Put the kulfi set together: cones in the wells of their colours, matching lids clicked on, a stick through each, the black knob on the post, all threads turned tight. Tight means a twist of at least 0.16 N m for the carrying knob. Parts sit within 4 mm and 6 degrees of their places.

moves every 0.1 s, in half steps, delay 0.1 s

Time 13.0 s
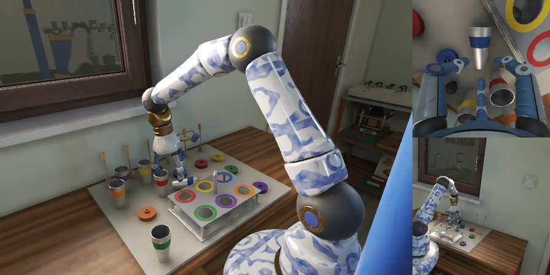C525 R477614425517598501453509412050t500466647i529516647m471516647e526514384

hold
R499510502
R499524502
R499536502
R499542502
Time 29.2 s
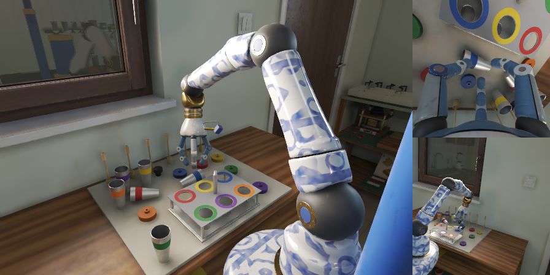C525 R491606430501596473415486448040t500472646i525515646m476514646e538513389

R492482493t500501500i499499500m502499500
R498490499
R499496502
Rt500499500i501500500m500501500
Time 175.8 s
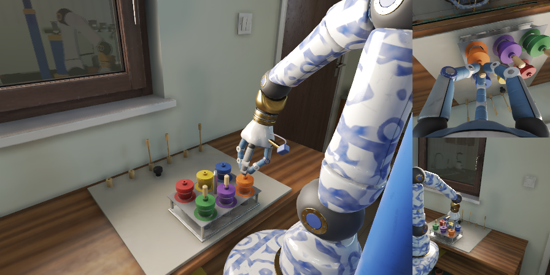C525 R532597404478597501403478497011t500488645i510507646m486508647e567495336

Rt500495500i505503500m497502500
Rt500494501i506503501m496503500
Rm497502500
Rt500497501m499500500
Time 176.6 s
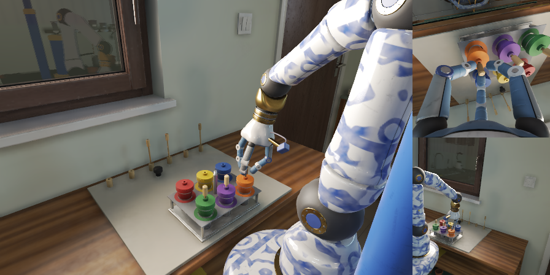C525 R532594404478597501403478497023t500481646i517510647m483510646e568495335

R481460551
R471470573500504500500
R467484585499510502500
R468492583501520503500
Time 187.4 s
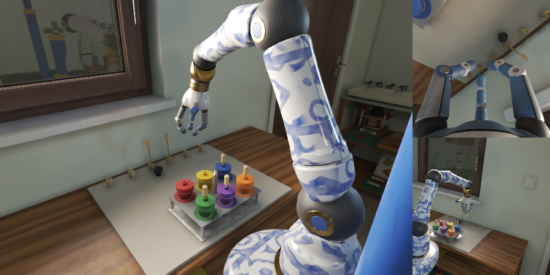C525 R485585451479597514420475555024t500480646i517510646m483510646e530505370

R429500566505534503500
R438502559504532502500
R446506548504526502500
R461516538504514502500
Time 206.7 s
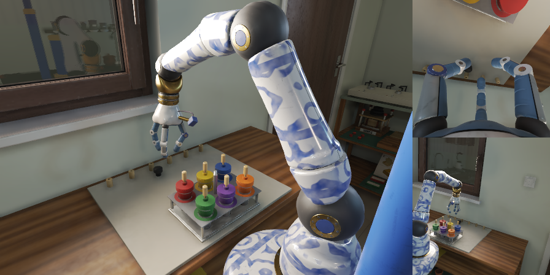C525 R471592427493600498415493448044t500470646i526515647m474515647e522508367

R477514542503464495500
R479516539503464495500
R478516536505466496500
R478518536505468496500
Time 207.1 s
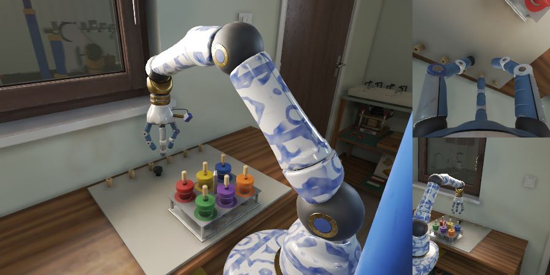C525 R466596436498600498432497427044t500470646i526515647m474515647e515515375

R478524536504472497500
R479544539503482499500
R480560537
R486564525
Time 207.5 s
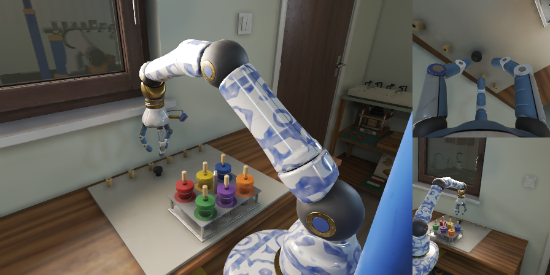C525 R461603444500600500445500416044t500470646i526515647m474515647e510525383

R495554509
R500538500
R499522497
R501510498
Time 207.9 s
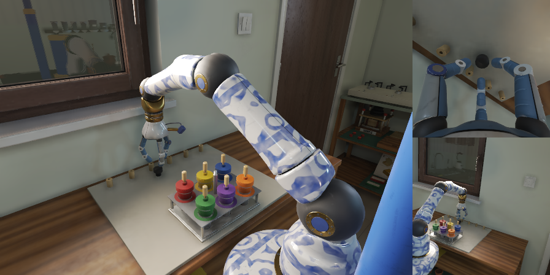C525 R460614446500600500445500416044t500470646i526515647m474515647e508528385

hold
hold
hold
R500500500
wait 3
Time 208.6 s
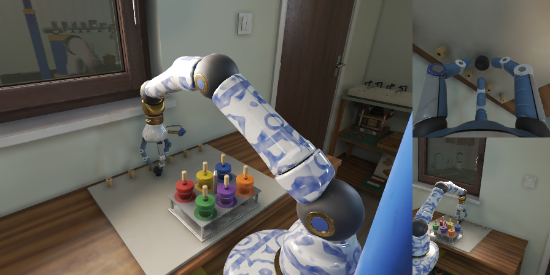C525 R460615446500600500445500417044t500470646i526515647m474515647e508528385

R498506499
R495516497t500503500i497498500m503499500
R496526495t500505500i495497500m505497500
R497530496
R498526499t500505500i495497500m505497500
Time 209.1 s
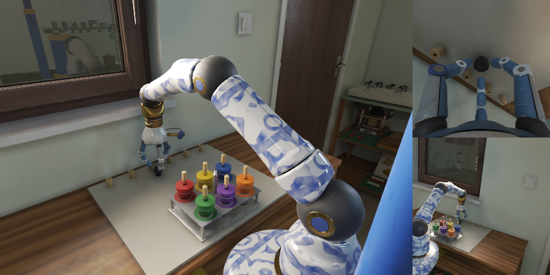C525 R459619446500600500445500416037t500473646i523513647m477513647e507529385

R500516500t500503499i495497498m505497498
R500506500t500512496i484491493m515491493
R500502500t500517492i478487488m521488488
Ri480488489m520489489e493502496
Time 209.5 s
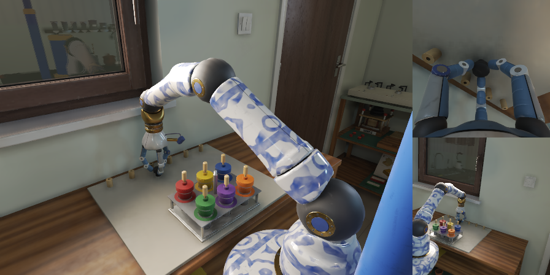C525 R459622446500600500445500417028t500477646i519511646m481511646e507530386

Rt500515493i482489490m518490490
Rt500514494m517490491
R502498501
R502488501
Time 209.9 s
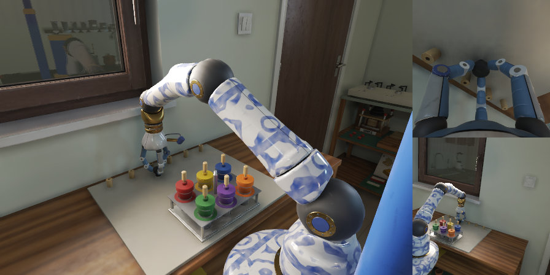C525 R459622446500600500445500416028t500478646i519511646m481511646e506530385

R501472498
R506444494
R515422485
R532412472
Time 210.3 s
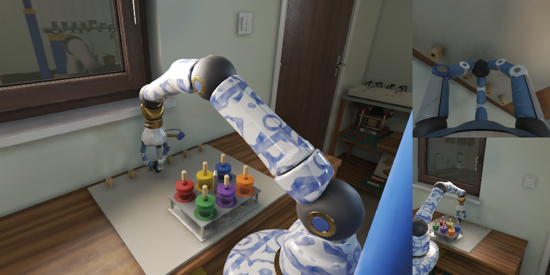C525 R460613445500600500445500417028t500477646i519511646m481511646e509525382

R544416462498498499500
R546432459498488499500
R542452461498474499500
R541462463501466498500i483489491
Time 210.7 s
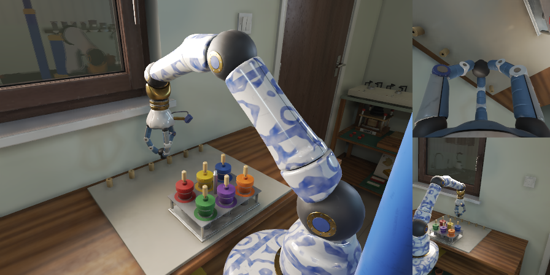C525 R469597437499600500450500413028t500477646i519511646m481511646e519512374

R545468461501464498500
R550468455498462499500
R558468450498462499500
R564468442498462499500
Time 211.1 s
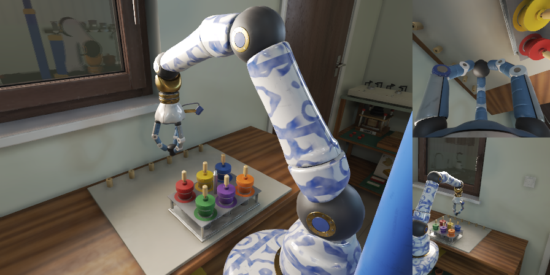C525 R479590428500600500476500403028t500477646i519511646m481511646e530503366

R569468438498462499500
R567470441498462499500
R561474444499462497500
R555478450499462497500
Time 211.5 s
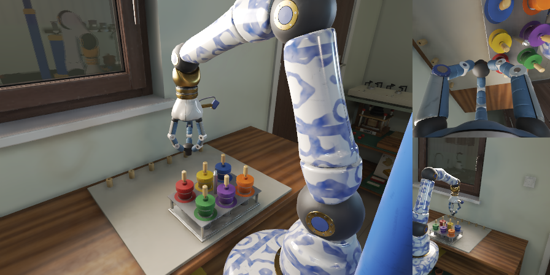C525 R493584415499600500504500400028t500477646i519511646m481511646e545497354

R550480455498464499500
R552482456498470499500
R550484455500480500500
R540500465500490500500
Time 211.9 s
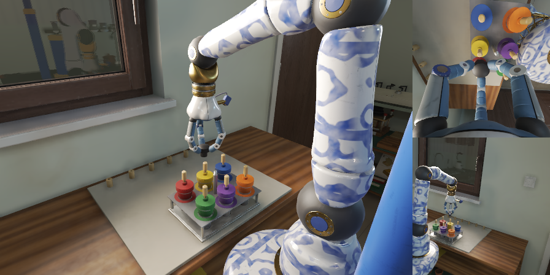C525 R504580405500600500528500404028t500477646i519511646m481511646e557494344

R527518476
R512522491
R505518496m516489492
R500510500
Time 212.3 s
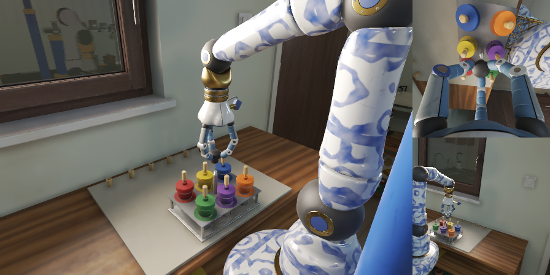C525 R509583401500600500531500405028t500477646i519511646m481511646e560494342

hold
R500500500
hold
hold
R500500500t500513494i484490491m515490492
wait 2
R500510500
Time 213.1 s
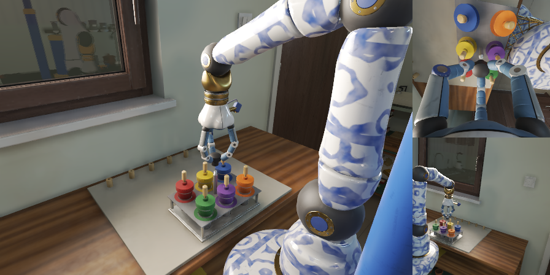C525 R509584401500600500530500405028t500477646i519511646m481510646e560494342

R501520498t500515494i484489491m517490491
R501526498
R500526500
R500522500
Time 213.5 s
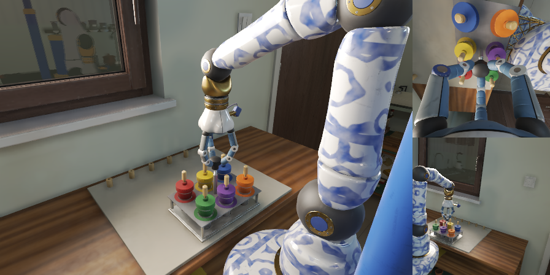C525 R509588400500600500530500405028t500477646i519511646m481511646e558494343

R500516500
R500508500t500514494i484490492m515490492
hold
Rt500513494i485490492m514491493
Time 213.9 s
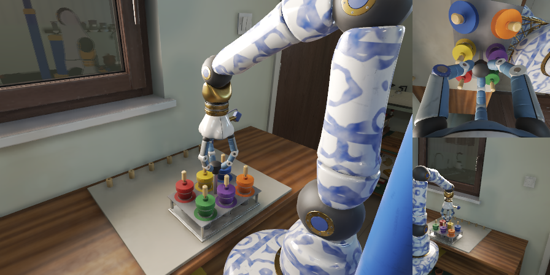C525 R509591400500600500530500405028t500477646i519510646m481511646e558494344

hold
R500504500500506500500
R500504500498544499500t500514494i484490491m515490492
R500502500498584499500t500515493i482489490m516489491
R500502500500604500500
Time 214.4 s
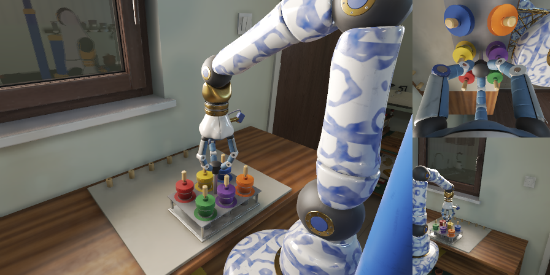C525 R509591400500600500500500400028t500477646i519510646m482511646e557494344

R500502500500608500500
R500502500498610499500t500516493i481489490m517488491
R500502500498610499500m517488490
R501502498500608500500
